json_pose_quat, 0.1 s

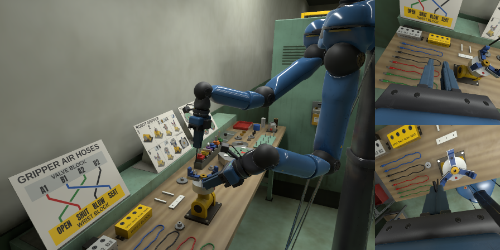R 578 226 1158, 10 8 -99, -34 -93 -11, 4. L 493 419 1099, 81 -14 -57, -17 -98 0, 20. Base. Camera 347 1181 1542, 26 -92 -29, -96 -27 -3
{"right": {"position": [0.578, 0.226, 1.158], "rotation": [0.049, -0.982, 0.178, -0.043], "gripper": 0.004}, "left": {"position": [0.493, 0.419, 1.099], "rotation": [0.041, 0.883, -0.077, 0.460], "gripper": 0.020}, "base": [0.000, 0.000, 0.000]}

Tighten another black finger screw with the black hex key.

{"right": {"position": [0.551, 0.224, 1.114], "rotation": [0.006, -1.000, -0.013, -0.006], "gripper": 0.000}}
